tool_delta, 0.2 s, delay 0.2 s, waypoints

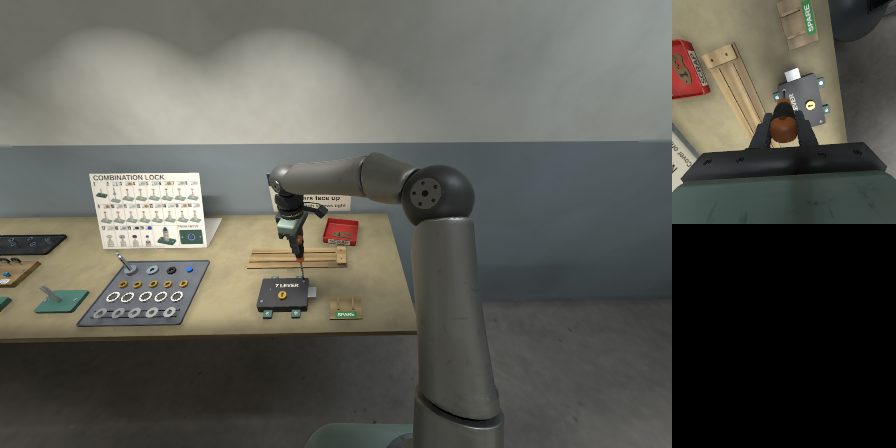R -114 536 526, 3 100 0, -22 0 -98, 31. Camera 750, 0 65 76, 100 0 0

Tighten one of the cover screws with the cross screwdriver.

R502502500503500390491
